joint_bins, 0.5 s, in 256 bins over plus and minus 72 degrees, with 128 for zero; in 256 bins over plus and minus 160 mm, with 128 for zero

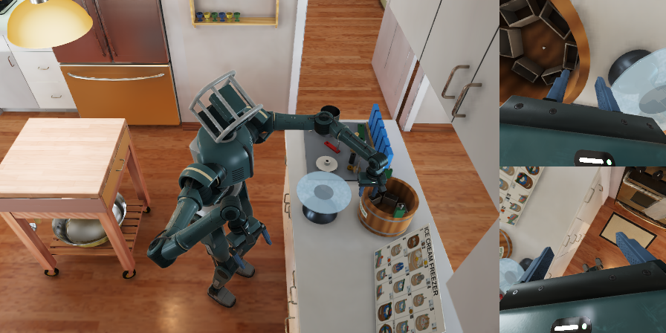R joints 101 79 -58 115 -84 108 -124, 390 -380 372, 42 0 -91, -32 -94 -15, 110. L joints 97 25 -101 50 100 -88 -38, 619 238 164, 0 0 -100, -88 -47 0, 46. Torso joints 487. Base. Camera 708 -966 1507, -34 59 -73, 87 50 0

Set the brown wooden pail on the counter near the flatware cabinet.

128 128 128 128 128 128 128 255 119 128 124 128 127 140 127 107 129 128 128 128
